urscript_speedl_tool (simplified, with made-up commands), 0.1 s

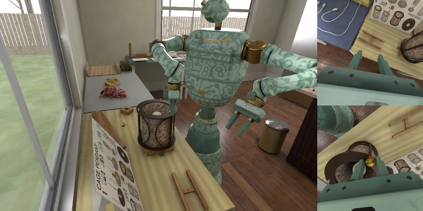R 74 426 785, 0 100 0, 1 0 -100, 35. L 317 415 610, -55 78 -30, -48 0 88, 47. Base. Camera 698, 1 45 89, 100 -2 0

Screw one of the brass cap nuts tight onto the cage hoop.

right: speedl(in_tool([0.000, 0.004, -0.002, -0.01, 0.01, -2.07]), a=5)
right: rq_move(174)
left: speedl(in_tool([0.000, 0.000, 0.000, 0.00, 0.00, 0.00]), a=5)
left: rq_move(147)
set_base([0.000, 0.000, 0.00])
